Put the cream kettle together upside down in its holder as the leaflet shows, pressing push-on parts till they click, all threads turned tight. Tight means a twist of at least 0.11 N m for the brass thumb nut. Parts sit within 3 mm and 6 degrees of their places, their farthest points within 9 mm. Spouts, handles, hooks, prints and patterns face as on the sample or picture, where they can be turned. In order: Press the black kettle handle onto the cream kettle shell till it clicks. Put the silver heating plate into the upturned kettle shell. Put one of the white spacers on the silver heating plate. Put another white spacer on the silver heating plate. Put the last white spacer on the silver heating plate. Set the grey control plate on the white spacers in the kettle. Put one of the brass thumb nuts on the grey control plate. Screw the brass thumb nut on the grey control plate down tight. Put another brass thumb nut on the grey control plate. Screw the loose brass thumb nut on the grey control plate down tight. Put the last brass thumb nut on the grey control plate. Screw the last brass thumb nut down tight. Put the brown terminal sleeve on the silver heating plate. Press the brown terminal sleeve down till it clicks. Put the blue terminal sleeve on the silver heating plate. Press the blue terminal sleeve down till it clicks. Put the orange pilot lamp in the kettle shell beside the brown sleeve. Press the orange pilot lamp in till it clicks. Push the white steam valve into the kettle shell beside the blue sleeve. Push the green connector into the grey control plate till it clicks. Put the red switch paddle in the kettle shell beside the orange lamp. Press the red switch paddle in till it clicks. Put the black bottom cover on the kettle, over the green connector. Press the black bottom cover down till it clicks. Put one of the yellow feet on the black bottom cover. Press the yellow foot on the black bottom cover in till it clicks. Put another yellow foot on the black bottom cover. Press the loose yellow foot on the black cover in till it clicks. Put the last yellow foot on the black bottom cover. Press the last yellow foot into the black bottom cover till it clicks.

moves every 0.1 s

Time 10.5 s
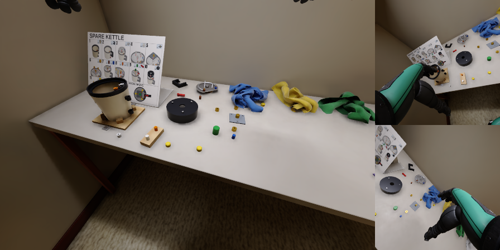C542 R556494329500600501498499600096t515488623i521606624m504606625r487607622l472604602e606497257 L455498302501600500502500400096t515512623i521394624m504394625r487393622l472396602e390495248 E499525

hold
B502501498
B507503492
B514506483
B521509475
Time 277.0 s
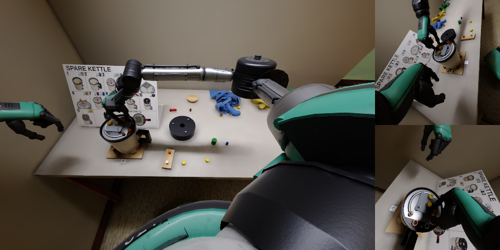C550 R435598338500600500402500521011t510528625i523562626m507545570r490542561l479541556e544547332 L386592314499600500426500433022t515479624i515427625m506457574r490460566l479461560e384552219 E468548

Rt490507499i508494499
Rt498508499i502492499
Rt505511499i496490498
Rt509512498i494488497
Rt509507499i494491497
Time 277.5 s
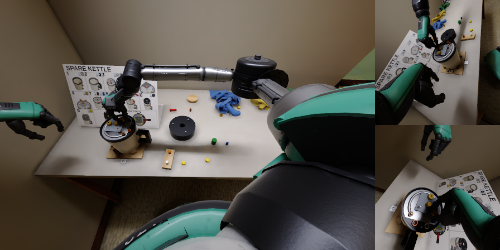C550 R435598338500600500402500521000t506536625i527554626m507545570r490542561l479541556e544547332 L386592314499600500426500433022t515479624i515427625m506457574r490460566l479461560e384552219 E468548

Rt509506499
hold
Rt510507498i496492496
Rt510508497i495491496
Rt511509497i495491496
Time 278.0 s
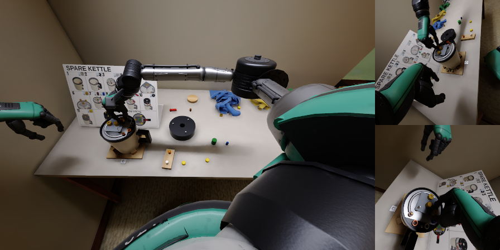C550 R435598338500600500402500521003t509533624i522557626m507545570r490542561l479541556e544547332 L386592314499600500426500433022t515479624i515427625m506457574r490460566l479461560e384552219 E468548

Ri495490496
Rt510511497
Ri498489496
Rt505499500i498501500
Rt503497500i498504500
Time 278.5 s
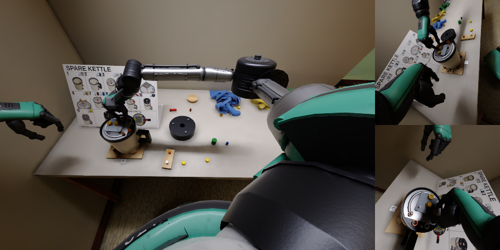C550 R435598338500600500402500521007t517530625i516559626m507545570r490542561l479541556e544547332 L386592314499600500426500433022t515479624i515427625m506457574r490460566l479461560e384552219 E468548

Rt502496499
Rt497497499i503503499
Rt491499500i508500500
Rt487503500i512497500
Rt488506500i511495500
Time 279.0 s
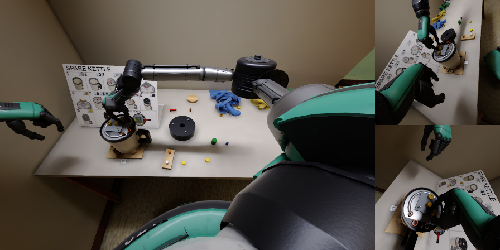C550 R435598338500600500402500521009t507529625i526560626m507545570r490542561l479541556e544547332 L386592314499600500426500433022t515479624i515427625m506457574r490460566l479461560e384552219 E468548

Rt495508499i505493499
Rt503510499i498491498
Rt508512498i494488497
Rt510508500i494490498
hold
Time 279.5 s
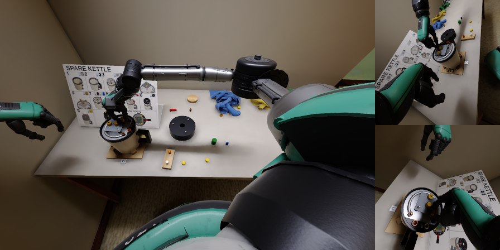C550 R435598338500600500402499521000t507535625i526554626m507545570r490542561l479541556e544547332 L386592314499600500426500433022t515479624i515427625m506457574r490460566l479461560e384552219 E468548

Rt509507499i495492497
Rt509507498i495492496
Rt510507497
Rt510508497i495491496
Rt510509497i495490496
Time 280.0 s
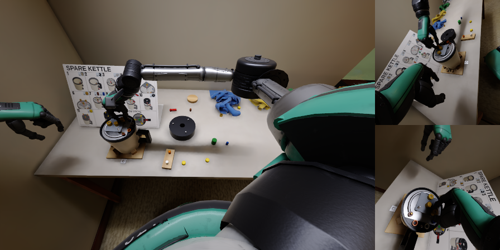C550 R435598338500600500402500521004t510532624i521557626m507545570r490542561l479541556e544547332 L386592314500600500426500433022t515479624i515427625m506457574r490460566l479461560e384552219 E468548

Rt510510497
Rt509512497i498489496
Rt505500500i498500500
Rt503498500i498503500
Rt503496499i499505499
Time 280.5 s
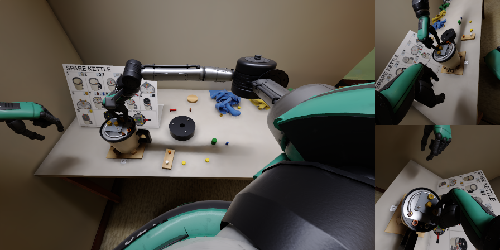C550 R435598338500600500402500521008t517529625i516560626m507545570r490542561l479541556e544547332 L386592314499600500426500433022t515479624i515427625m506457574r490460566l479461560e384552219 E468548

Rt500497499i501504499
Rt494498500i506502500
Rt488502500i510498500
Rt487506500i512494500
Rt492507500i508493500
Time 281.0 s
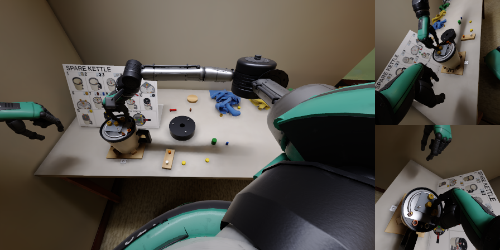C550 R435598338500600500402500521007t505530624i528559626m507545570r490542561l479541556e544547332 L386592314499600500426500433022t515479624i515427625m506457574r490460566l479461560e384552219 E468548

Rt500508500i501492499
Rt506511499i495489498
Rt509512498i493488497
Rt509507499i495492497
Ri495492497
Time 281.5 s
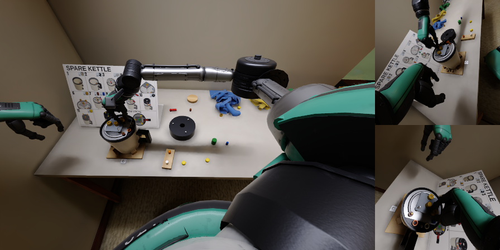C550 R435598338500600500402500521000t507535625i526554626m507545570r490542561l479541556e544547332 L386592314499600500426500433022t515479624i515427625m506457574r490460566l479461560e384552219 E468548

Rt509507498
Rt510507498i495492496
Rt510508497i495491496
Rt510509497i495491496
Rt510510497i496490496
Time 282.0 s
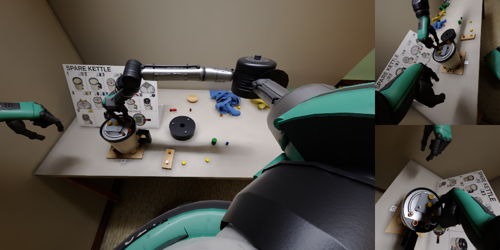C550 R435598338500600500402500521005t512532625i520557626m507545570r490542561l479541556e544547332 L386592314500600500426500433022t515479624i515427625m506457574r490460566l479461560e384552219 E468548

Ri497489496
Rt508512496
Rt503499500i498501500
Rt502496500i499504500
Ri500505500
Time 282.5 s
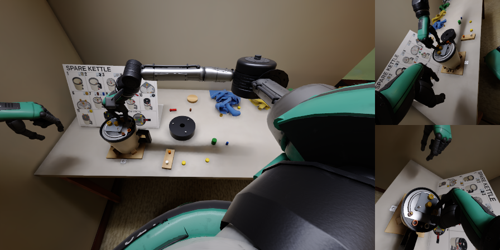C550 R435598338500600500402500521009t517529625i515560626m507545570r490542561l479541556e544547332 L386592314499600500426500433022t515479624i515427625m506457574r490460566l479461560e384552219 E468548

Rt496497499i504503499
Rt490501500i509500500
R500500500t487504500i512496500
Rt489506500i510494500
Rt497508499i504493499
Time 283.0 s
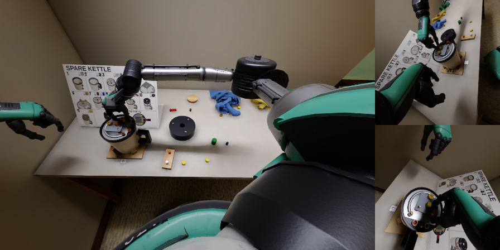C550 R435598338500600500402500521006t504531625i529558626m507545570r490542561l479541556e544547332 L386592314499600500426500433022t515479624i515427625m506457574r490460566l479461560e384552219 E468548

Rt504510499i497490498
Rt509513498i494488497
Rt510509499i494490497
Ri495492497
Rt509507499
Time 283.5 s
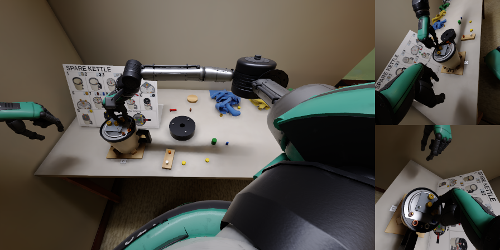C550 R435598338500600500402500521000t507535625i526555626m507545570r490542561l479541556e544547332 L386592314499600500426500433022t515479624i515427625m506457574r490460566l479461560e384552219 E468548

Rt509507498i495492496
Rt510508497i495491496
Rt510508497i494491496
Rt510510497
Rt509511497i496489496
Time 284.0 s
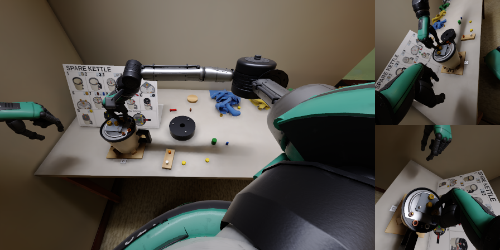C550 R435598338500600500402500521005t515532625i519558626m507545570r490542561l479541556e544547332 L386592314499600500426500433022t515479624i515427625m506457574r490460566l479461560e384552220 E468548

hold
Rt502500500i498500500
Rt500497500i499503500
Rt499495499i499505499
Rt497496499i502503499
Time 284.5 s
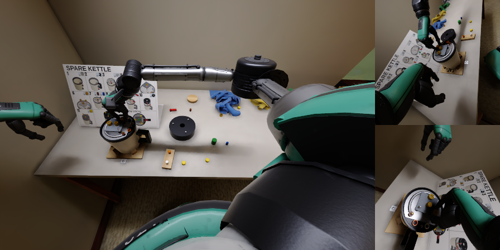C550 R435598338500600500402500521010t518528625i516562626m507545570r490542561l479541556e544547332 L386592314499600500426500433022t515479624i515427625m506457574r490460566l479461560e384552219 E468548

Rt492499500i507501500
R500500499t487503500i511497500
Rt487506500i511495500
Rt493507500i506493500
Rt502509499i500492499
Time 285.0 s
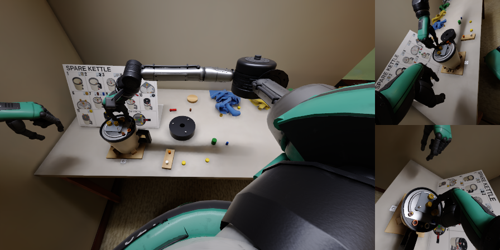C550 R435598338500600500402500521004t503532625i529557626m507545570r490542561l479541556e544548332 L386592314499600500426500433022t515479624i515427625m506457574r490460566l479461560e384552219 E468548

Rt508512498i495489497
Rt510512498i494488497
Rt509506499i495492497
Rt508506499i495492497
Rt509507498
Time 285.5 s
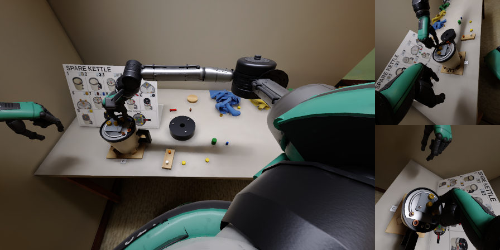C550 R435598338500600500402500521000t509535625i525554626m507545570r490542561l479541556e544548333 L386592314499600500426500433022t515479624i515427625m506457574r490460566l479461560e384552220 E468548

Ri495492496
Rt509508497i495492496
Rt509509497i495492496
Ri496491496
Rt507511497i497491497
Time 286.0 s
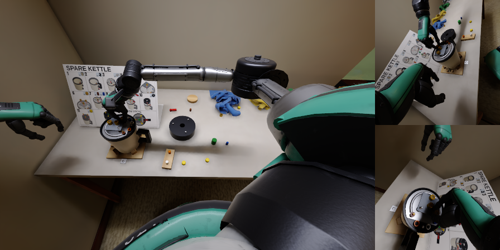C550 R435598338499600500402499521003t516532625i518556625m507545570r490542561l479541556e544548332 L386592314499600500426500433022t515479624i515427625m506457574r490460566l479461560e384552220 E468548

Rt505511496
Rt501498499i498504500
Rt500494499i499507500
Rt498494500i500507500
Rt494497500i505504500
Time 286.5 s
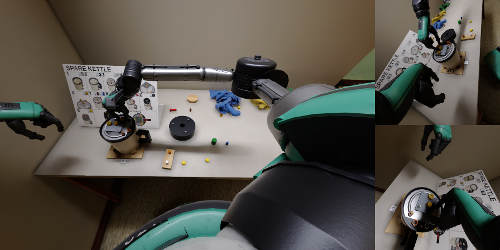C550 R435598338500600500402500521011t517527624i516562625m507545570r490542561l479541556e544548332 L386592314499600500426500433022t515479624i515427625m506457574r490460566l479461560e384552219 E468548

Rt489501500i510499500
Rt487505500i512495500
Rt491507500i509493500
Rt498508500i502493500
Rt505511499i496490498
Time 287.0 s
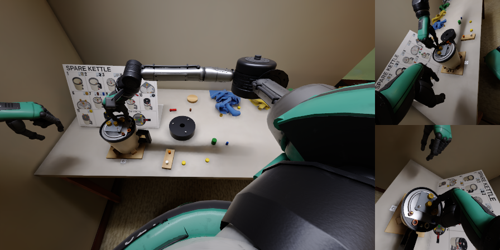C550 R435598338500600500402500521003t504533624i529556626m507545570r490542561l479541556e544548332 L386592314499600500426500433022t515479624i515427625m506457574r490460566l479461560e384552219 E468548

Rt508512499i493488497
Rt510509499i494491497
hold
Rt509507498
Rt509508497i496492496
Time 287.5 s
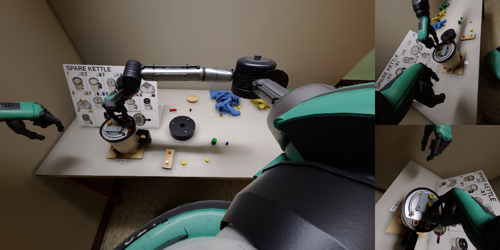C550 R435598338500600500402500521001t509534625i525555626m507545570r490542561l479541556e544548332 L386592314499600500426500433022t515479624i515427625m506457574r490460566l479461560e384552220 E468548

Rt509508497i495492496
Rt509509497i495491496
Rt508510497i496491497
Rt507511497i497491497
hold
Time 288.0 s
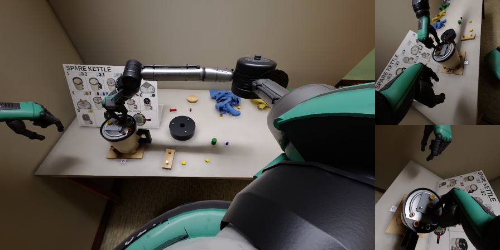C550 R435598338499600500402499521003t517532625i518557626m507545570r490542561l479541556e544548333 L386592314499600500426500433022t515479624i515427625m506457574r490460566l479461560e384552220 E468548

Rt501498500i497502500
Rt501495500i498505500
Rt500495500i499506500
Rt497496500i503504500
Rt491500500i508500500
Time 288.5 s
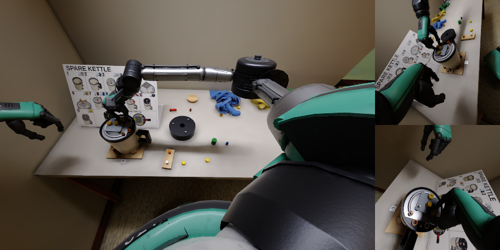C550 R435598338500600500402499521011t516527625i518562626m507545570r490542561l479541556e544548332 L386592314499600500426500433022t515479624i515427625m506457574r490460566l479461560e384552219 E468548

Rt487504499i512497500
Rt488506500i511495500
Rt495507500i505494500
Rt503509499i498491498
Rt508512498i494488497
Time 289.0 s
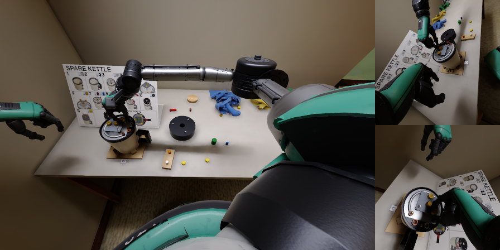C550 R435598338500600500402500521001t505534625i528555626m507545570r490542561l479541556e544547332 L386592314499600500426500433022t515479624i515427625m506457574r490460566l479461560e384552219 E468548

Rt511509499i494490497
hold
Rt508507499i495493497
Rt508507498
Rt509508497i495492496
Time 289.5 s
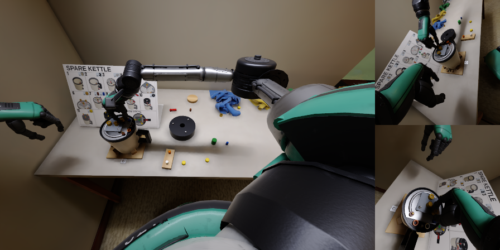C550 R435598338500600500402500521001t510534625i524555626m507545570r490542561l479541556e544548333 L386592314499600500426500433022t515479624i515427625m506457574r490460566l479461560e384552220 E468548

Ri495491496
Rt508510496i495491496
Rt508511496
Ri498491497
Rt503499500i498503500
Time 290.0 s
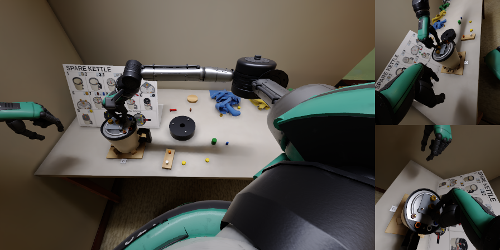C550 R435598338499600500402499521000t520538623i517551624m507545570r490542561l479541556e544548333 L386592314499600500426500433022t515479624i515427625m506457574r490460566l479461560e384552220 E468548

Rt499493501i498508501
Rt498489502i498511502
Rt497493500i500508501
Rt492497500i505503500
Rt488502500i510499500
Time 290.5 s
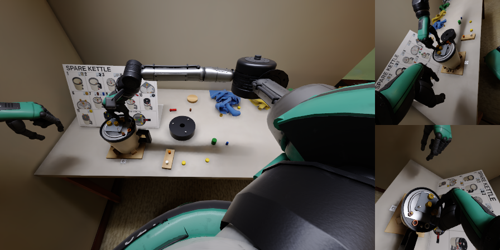C550 R435598338500600500402500521011t513527624i519562626m507545570r490542561l479541556e544547332 L386592314499600500426500433022t515479624i515427625m506457574r490460566l479461560e384552219 E468548

Rt487505500i512495500
Rt492507500i508494500
Rt500508499i501492499
Rt506511499i495490498
Rt509512498i493488497
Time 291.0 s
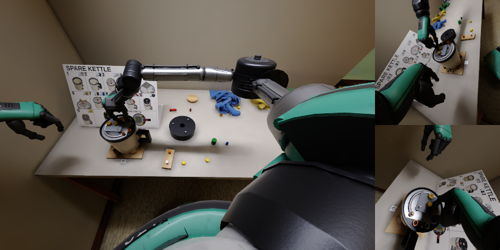C550 R435598338500600500402500521000t506536624i527554626m507545570r490542561l479541556e544547332 L386592314499600500426500433022t515479624i515427625m506457574r490460566l479461560e384552219 E468548

Rt509507499i495491497
Rt509506499i496492497
hold
Rt510507498i495492496
Rt511508498i495492496
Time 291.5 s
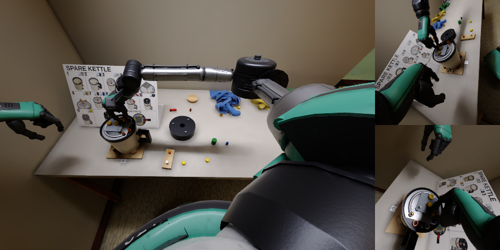C550 R435598338500600500402500521002t508534624i523556626m507545570r490542561l479541556e544548332 L386592314499600500426500433022t515479624i515427625m506457574r490460566l479461560e384552219 E468548

Rt511509497i495491496
Rt510510497i496490496
Rt511511496
Ri498489496
Rt507498500i498502500
